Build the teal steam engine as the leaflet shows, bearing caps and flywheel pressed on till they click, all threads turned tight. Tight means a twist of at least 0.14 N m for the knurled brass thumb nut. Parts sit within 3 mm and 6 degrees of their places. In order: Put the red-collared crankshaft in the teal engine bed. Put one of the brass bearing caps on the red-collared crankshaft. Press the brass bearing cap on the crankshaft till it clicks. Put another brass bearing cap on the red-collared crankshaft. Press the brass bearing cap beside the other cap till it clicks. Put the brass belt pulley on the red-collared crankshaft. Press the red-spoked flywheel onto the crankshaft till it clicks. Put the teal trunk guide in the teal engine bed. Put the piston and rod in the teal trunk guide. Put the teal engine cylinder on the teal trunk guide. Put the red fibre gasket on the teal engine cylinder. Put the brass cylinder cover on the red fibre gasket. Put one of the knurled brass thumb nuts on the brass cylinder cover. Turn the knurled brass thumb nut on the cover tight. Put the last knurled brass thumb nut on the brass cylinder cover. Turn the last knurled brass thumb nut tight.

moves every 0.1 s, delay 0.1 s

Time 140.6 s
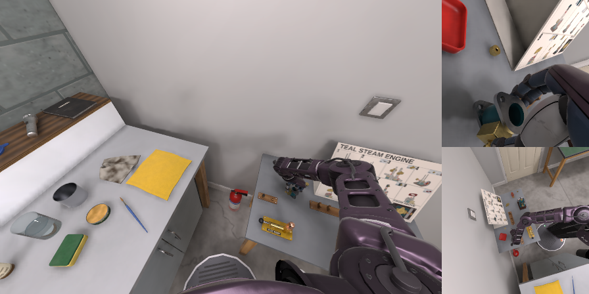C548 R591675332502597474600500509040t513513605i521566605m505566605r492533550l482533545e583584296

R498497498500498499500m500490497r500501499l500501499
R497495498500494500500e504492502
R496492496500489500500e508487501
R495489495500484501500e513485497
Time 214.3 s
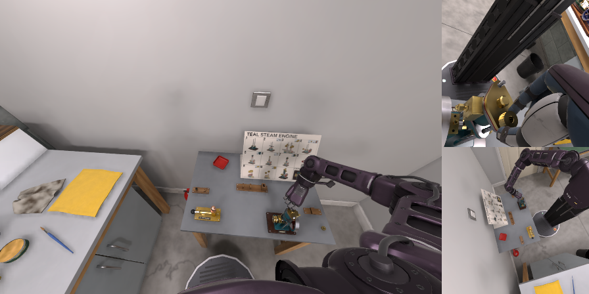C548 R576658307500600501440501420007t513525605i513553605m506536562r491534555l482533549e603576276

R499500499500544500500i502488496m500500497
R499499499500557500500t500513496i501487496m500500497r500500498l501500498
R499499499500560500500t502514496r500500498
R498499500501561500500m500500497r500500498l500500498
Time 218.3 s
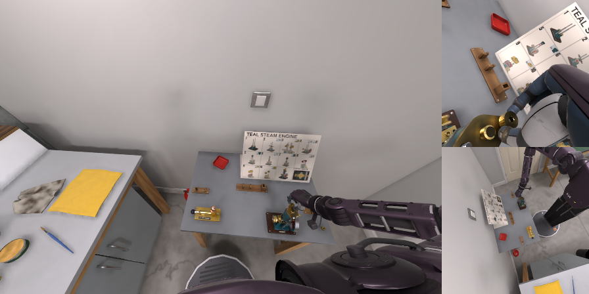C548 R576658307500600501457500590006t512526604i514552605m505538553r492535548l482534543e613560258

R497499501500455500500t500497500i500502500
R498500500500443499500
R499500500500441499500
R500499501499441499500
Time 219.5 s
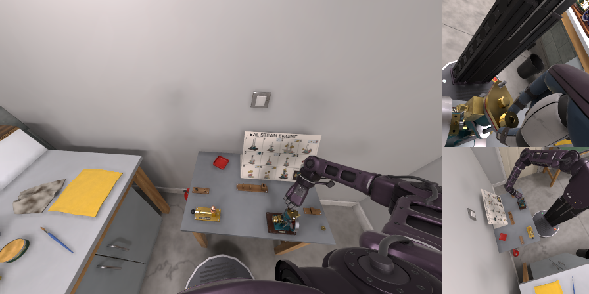C548 R576658307500600501441500420007t513525604i513554605m505537562r492534555l482533550e603577276

R499500499501544500500m500500497r500500498l501500498
R499499499501557500500i502486495m500500497r500500498l501501498
R499499500500560501500t502513496r500500498
R499499500500560501500t503513496i502487496m500500497r500500498l500500498
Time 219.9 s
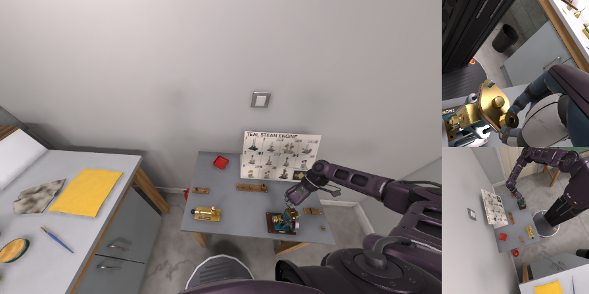C548 R576659307501600500410501456005t511526604i513551605m505537559r492534553l483533547e607573270

R499499500501560500500t504513496r500500498l500500498
R498499500501560500500
R499499500501560501500m500500498r500500498l500500498
R498499500501558501500
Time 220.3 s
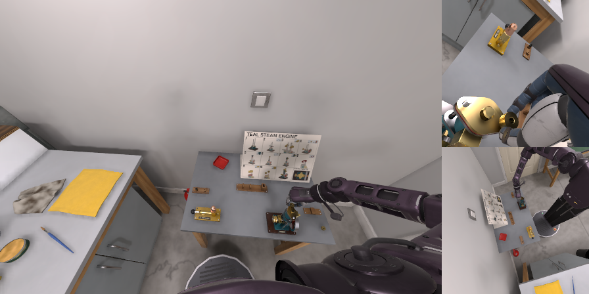C548 R576659307501600500407501537005t511526604i514551605m505537556r492534550l482534545e612564261

R498499500500555500500t503512497i501490497m500500498r500500498
R498499500500539500500t501505499i500495499m500500501r500501500
R499499500500516500500t500499500i500501500r500500501l500500501
R498500501500485500500t500497500i500502500
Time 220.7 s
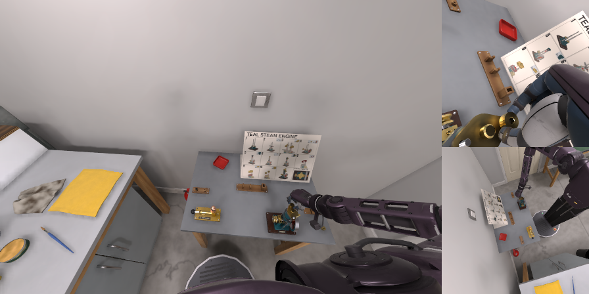C548 R576658307500600500454500589006t511526604i513552605m505537554r492534549l482534544e613560259

R498500501500460499500t500497500
R498500500500445499500
R499499500499441499500
R499499500499440499500
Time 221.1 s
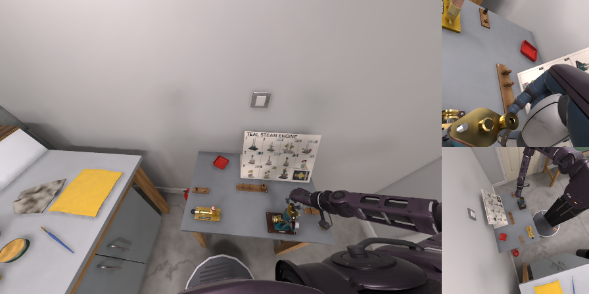C548 R575659308500600501421500562010t511523604i513554605m505537556r492534550l482534545e613562260

R499500500499440500500t501500500i500502500m500500502r500500502l500500501e489524522
R499500500499440500500m500501503l500499503
R499499501500440500500t502503501i500497500m500500506r499500505l500499505
R499500500500440499500t502503500i500496499
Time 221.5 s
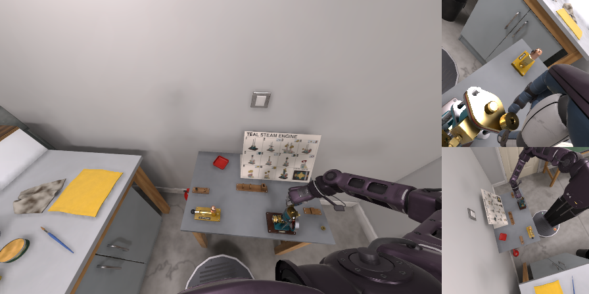C548 R576659307500600501402500483011t511523604i513555605m506537557r492533551l482533546e609570267

R499500500500442499500t501502500i499498500e482516528
R498499501499459499500t500504499i500496499
R498499501499483499500t500509497i501491497m500500498r500501499l501501499
R499500499500515499500t501514496i502485495m500500497r500500497l501500498
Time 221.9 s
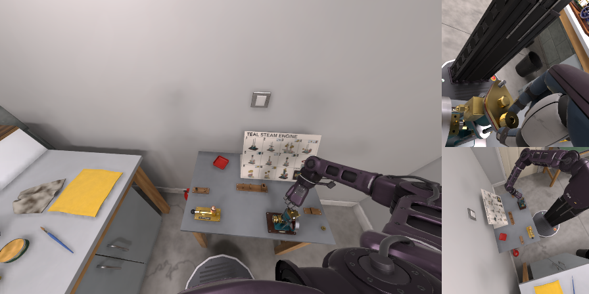C548 R576658307500600501440500420008t513525604i513554605m506537562r491533555l482532550e603576276

R499500499501540500500
R499499499501555500500t501513496m500500497r500500498l501500498
R499499500500559501500r500500498l501500498
R499499500500560501500m500500497r500500498
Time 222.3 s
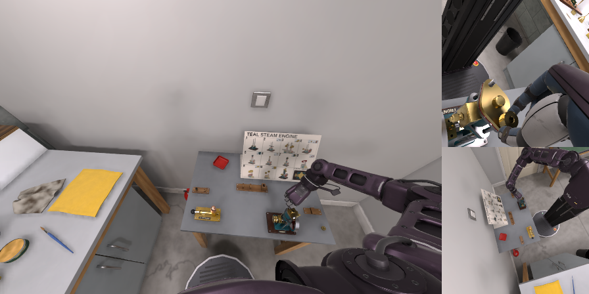C548 R576658307501600501412501452005t512526604i513552605m506537559r491534552l482533548e606573271

R499499500500560501500t503514496r500500498l500500498
R498499500501560500500
R498499500501561500500m500500498r500500498l500500498
R498499500501561501500
